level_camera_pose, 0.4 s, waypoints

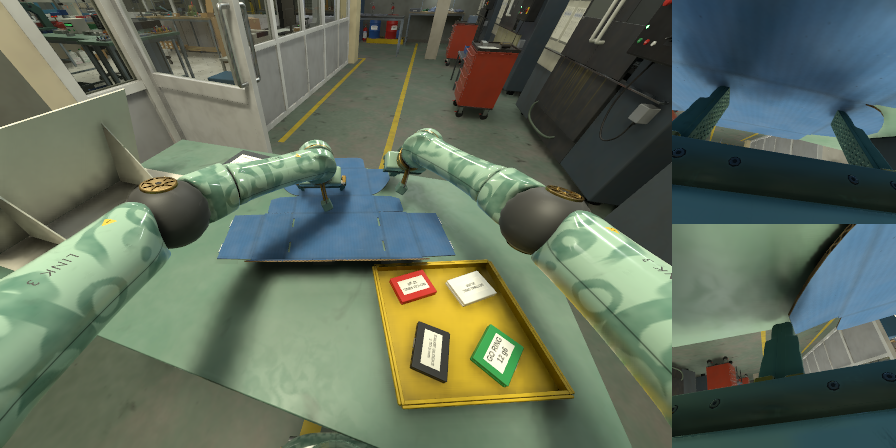R 187 409 629, -7 75 66, -100 -9 -1, 0. L -43 422 569, -1 78 62, -100 0 -1, 110. Base. Head 0 46. Camera 440, 0 72 70, 100 0 0
R547602407493575566400491499000 L489605392499578562400500499110 B500500500 E500500

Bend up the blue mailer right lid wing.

R546607408500575566400501499004 L489608392500579561400501499110 E501500
